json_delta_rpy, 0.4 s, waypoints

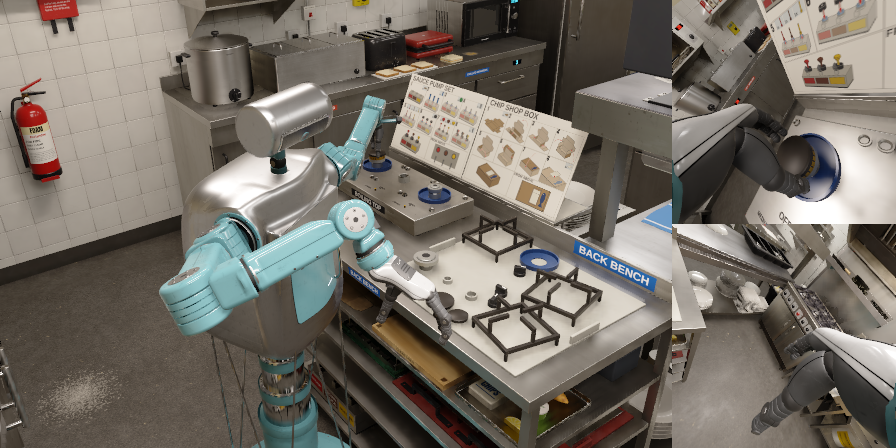R 491 -282 319, 0 0 -100, 100 0 0, 96, tips 15 -12 123, 21 106 124, 4 106 125. L -94 868 139, 0 0 -100, 49 -87 0, 71, tips 15 -3 125, 21 -90 126, 4 -90 125. Base. Camera 817 -1127 1006, -43 77 -47, 89 46 -5

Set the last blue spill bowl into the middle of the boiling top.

{"right": {"position": {"x": 0.0, "y": -0.1, "z": 0.0}}, "left": {"position": {"x": 66.1, "y": -11.3, "z": 28.6}, "rotation": {"roll": -0.2, "pitch": 0.4, "yaw": -4.3}, "grip": 0.47, "thumb": {"thumb_x": 0.0, "thumb_y": -13.1, "thumb_z": 0.0}, "index": {"index_x": 0.0, "index_y": 14.9, "index_z": 0.0}, "middle": {"middle_x": 0.0, "middle_y": 16.6, "middle_z": 0.1}}, "base": {"forward": 0.1, "left": 0.0, "turn_left": 0.0}}
